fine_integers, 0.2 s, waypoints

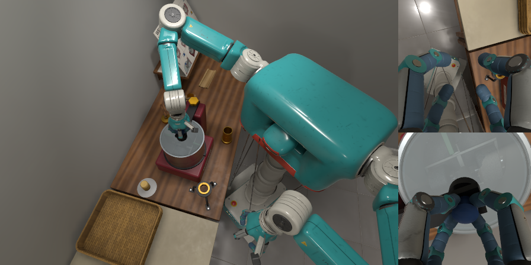R 343 -312 1107, 1 -4 -100, 84 -55 3, 21, tips 0 -16 122, 17 0 121, 0 18 122, -18 0 122. L 410 152 1200, 29 -10 -95, 89 -32 31, 46, tips 0 30 123, 30 0 123, 0 -30 123, -30 0 123. Base. Camera 535 147 1885, -27 -44 -85, -80 60 -5
34309,-31222,110700,27291,14768,-181,2083,0,-1584,12171,1670,0,12097,0,1839,12181,-1770,0,12171,40988,15188,119971,23528,16500,2707,4602,0,2978,12288,2960,0,12325,0,-2964,12286,-2990,0,12300,0,0,0

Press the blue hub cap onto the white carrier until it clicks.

34290,-31420,109784,27349,14768,-286,583,0,1265,10121,-2026,0,9056,0,-2097,8946,2120,0,8931,41161,15100,119960,23541,16511,2697,4576,0,2988,12274,2972,0,12298,0,-2985,12259,-2963,0,12285,3,1,-4
